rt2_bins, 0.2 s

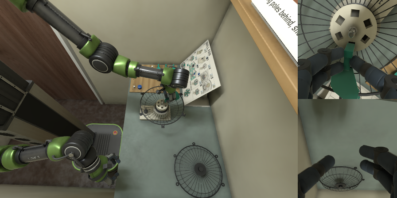R 375 -240 207, 34 7 -94, -20 98 -1, 34, tips 0 -26 146, 12 25 146, -12 25 147. L 626 144 188, 6 -10 -99, -53 84 -12, 6, tips 0 11 145, 12 -12 147, -12 -12 146. Base. Camera 521 -272 877, -1 51 -86, 100 3 0

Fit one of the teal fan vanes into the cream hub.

0 128 128 128 128 128 128 186 128 128 128 128 128 128 128 128 128 128 128 127 129 126 129 255 128 128 128 128 128 128 128 128 128 128 128 128
